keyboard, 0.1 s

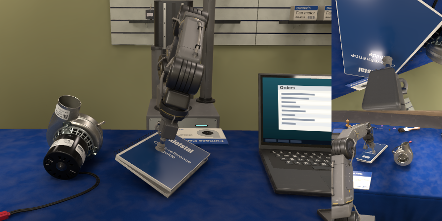R -13 301 726, -28 95 16, -95 -26 -14, 0. Camera 355, 0 27 96, 100 0 0

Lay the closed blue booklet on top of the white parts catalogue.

> d2 w4 e1
